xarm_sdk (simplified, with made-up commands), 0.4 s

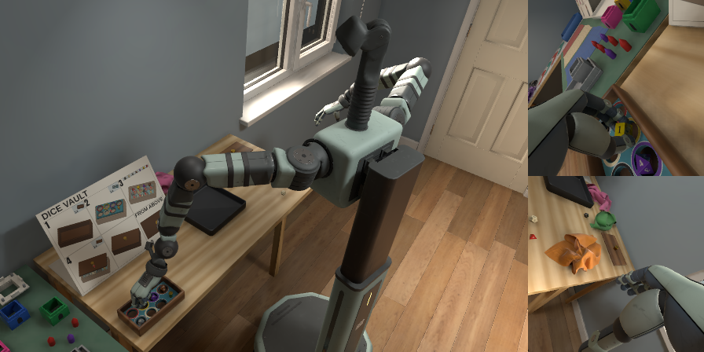R 438 -406 213, 0 2 -100, 73 68 2, 81, tips 13 -10 103, 18 89 104, 3 90 105, -11 90 102. L 264 636 34, 0 1 -100, 16 -99 -1, 12, tips 13 -26 105, 20 -50 106, 5 -52 105, -8 -36 48. Base. Camera -529 970 1194, 55 -57 -62, -67 -73 8
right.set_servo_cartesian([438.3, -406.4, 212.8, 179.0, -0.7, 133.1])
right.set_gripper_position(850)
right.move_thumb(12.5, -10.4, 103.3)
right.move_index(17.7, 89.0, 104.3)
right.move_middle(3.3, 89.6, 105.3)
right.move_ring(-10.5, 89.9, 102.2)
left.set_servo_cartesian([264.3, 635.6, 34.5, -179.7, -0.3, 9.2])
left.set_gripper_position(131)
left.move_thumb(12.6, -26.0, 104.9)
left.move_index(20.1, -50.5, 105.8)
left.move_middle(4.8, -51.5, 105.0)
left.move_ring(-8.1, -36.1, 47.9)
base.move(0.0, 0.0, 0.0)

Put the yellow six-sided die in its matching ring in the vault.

right.set_servo_cartesian([438.1, -406.5, 212.8, 179.0, -0.7, 133.1])
left.set_servo_cartesian([265.1, 635.9, 31.0, -179.7, -0.4, 9.2])
left.set_gripper_position(5)
left.move_thumb(13.2, -34.5, 102.3)
left.move_index(19.4, -44.7, 103.8)
left.move_middle(4.9, -48.6, 104.3)
left.move_ring(-8.1, -36.1, 47.8)
base.move(-0.1, -0.2, 0.0)
